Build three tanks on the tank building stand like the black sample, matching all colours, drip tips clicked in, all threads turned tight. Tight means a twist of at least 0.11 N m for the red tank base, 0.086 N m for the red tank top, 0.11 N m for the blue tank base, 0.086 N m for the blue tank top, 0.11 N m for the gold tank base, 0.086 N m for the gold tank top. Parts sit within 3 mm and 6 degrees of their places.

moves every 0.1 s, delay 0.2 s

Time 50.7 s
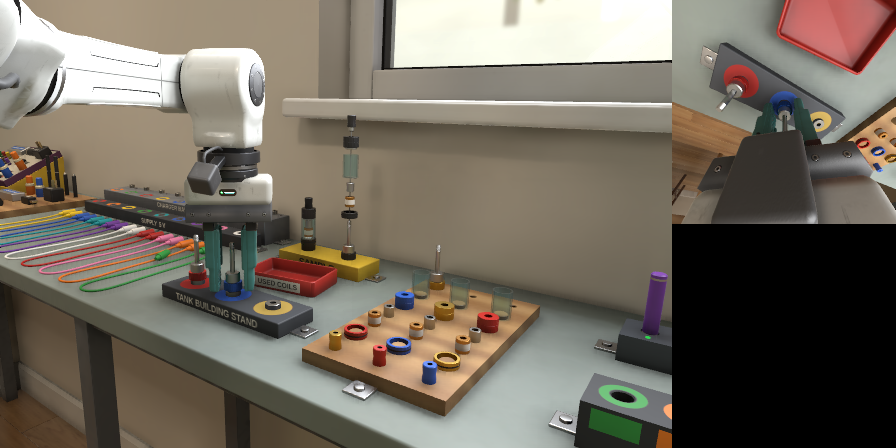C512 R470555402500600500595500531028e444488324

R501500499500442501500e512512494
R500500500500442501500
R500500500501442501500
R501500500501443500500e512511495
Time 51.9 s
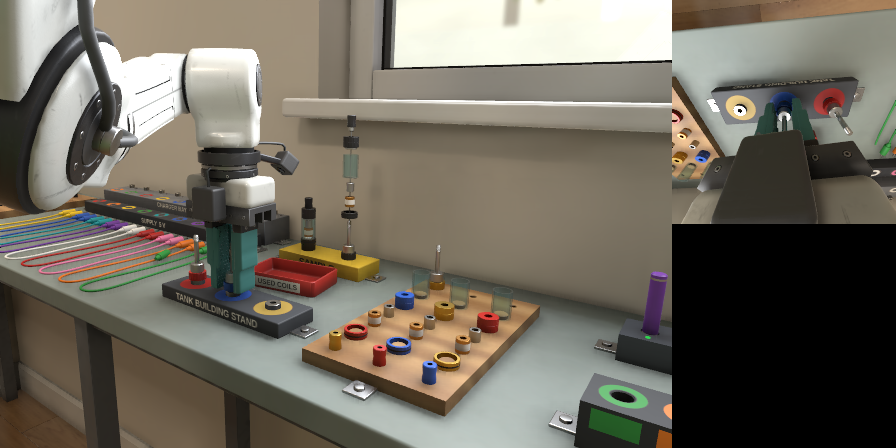C512 R470555403500600500405500533021e461501319

hold
hold
R500499499500501500490
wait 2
R500499499500524500500
R500499499500547500500
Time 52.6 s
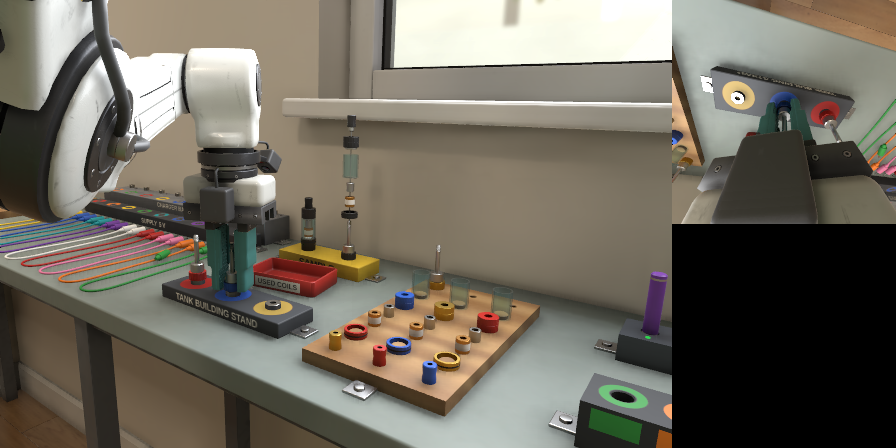C512 R470555403500600500402500521020e461501319

R500499499500558500500e485491503
R500499499500559500500
R500499499500559500500
R500499499500559500500e485490505
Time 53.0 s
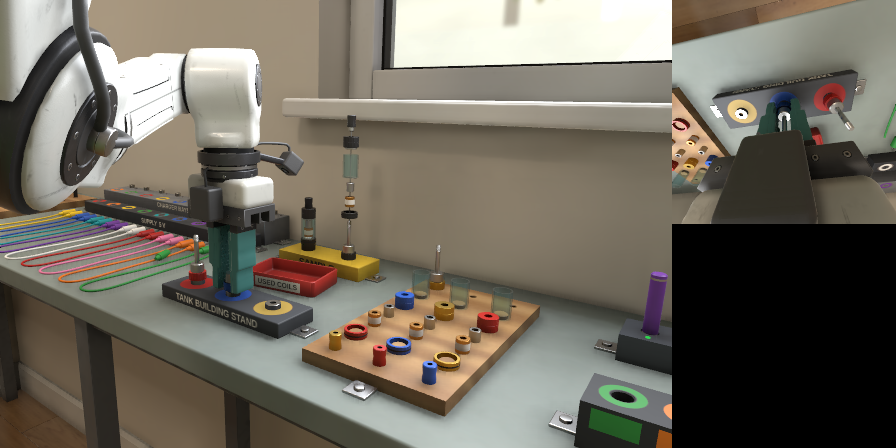C512 R470555403500600500433500574020e456498320

R500499499500559500500
R499499499500559500500
R500499499500559500500e485487506
R500499499500558500500
